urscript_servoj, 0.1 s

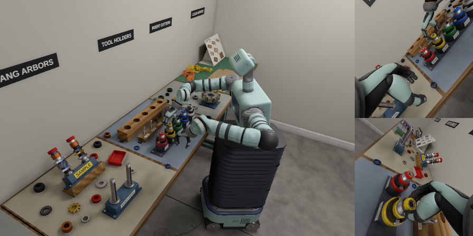R joints 83 31 -55 100 80 -98 79, 534 44 132, 0 0 -100, 86 50 0, 24, tips 13 20 104, 21 57 105, 6 56 105. L joints 89 107 -73 117 126 -57 9, 475 329 202, 0 -1 -100, -81 59 0, 40, tips 13 -13 105, 20 -66 105, 5 -66 106. Torso joints 183. Base. Camera 590 1303 1002, -7 -84 -55, -100 4 6
servoj([1.4441, 0.5358, -0.9514, 1.7520, 1.3894, -1.7119, 1.3840]) # right
rq_move(178) # right
set_thumb([0.013, 0.020, 0.104]) # right
set_index([0.021, 0.057, 0.105]) # right
set_middle([0.006, 0.056, 0.105]) # right
servoj([1.5570, 1.8668, -1.2773, 2.0501, 2.1936, -0.9870, 0.1522]) # left
rq_move(128) # left
set_thumb([0.013, -0.013, 0.105]) # left
set_index([0.020, -0.066, 0.105]) # left
set_middle([0.005, -0.066, 0.106]) # left
set_torso([0.183])
set_base([0.000, 0.000, 0.0000])

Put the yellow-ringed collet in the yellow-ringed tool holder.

servoj([1.4541, 0.5401, -0.9469, 1.7534, 1.4044, -1.7197, 1.3868]) # right
rq_move(223) # right
set_thumb([0.013, 0.024, 0.103]) # right
set_index([0.020, 0.054, 0.104]) # right
set_middle([0.006, 0.054, 0.104]) # right
rq_move(129) # left
